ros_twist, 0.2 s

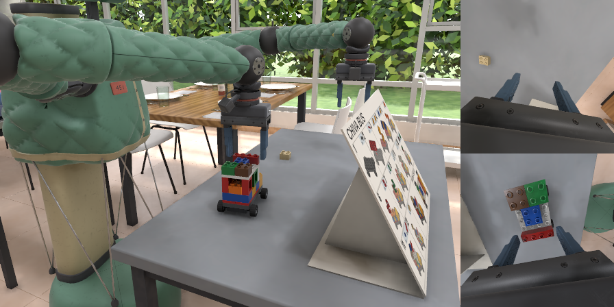R 653 -273 869, 0 0 -100, -100 3 0, 74. L 897 102 927, 0 0 -100, 100 -4 0, 67. Base. Camera 874 -1083 1154, -29 90 -32, 95 30 -2

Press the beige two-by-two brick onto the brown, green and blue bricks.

right_twist: {linear: {x: 0.001, y: 0.010, z: 0.074}, angular: {x: 0.01, y: 0.01, z: 0.00}}
right_gripper: {position: 0.050}
left_twist: {linear: {x: 0.000, y: 0.000, z: 0.000}, angular: {x: 0.00, y: 0.00, z: 0.00}}
left_gripper: {position: 0.067}
cmd_vel: {linear: {x: 0.000, y: 0.000}, angular: {z: 0.00}}
